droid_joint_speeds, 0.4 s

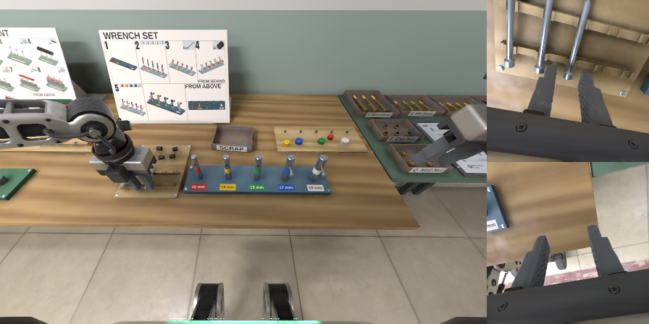R joints 137 93 -124 126 -90 92 -146, 347 -378 165, 21 0 -98, -1 -100 0, 44. L joints 102 62 -119 119 -94 71 -124, 371 263 32, 0 0 -100, -1 -100 0, 26. Torso joints 360. Base. Head 0 50. Camera 117 0 428, 64 0 -77, 0 -100 0

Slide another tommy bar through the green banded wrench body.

[0.00, 0.00, 0.00, 0.00, 0.00, 0.00, 0.00, 0.60, -0.04, -0.02, -0.01, -0.03, -0.03, -0.04, 0.00, 0.76, 0.000, 0.000, 0.000, 0.000, 0.00, 0.00]
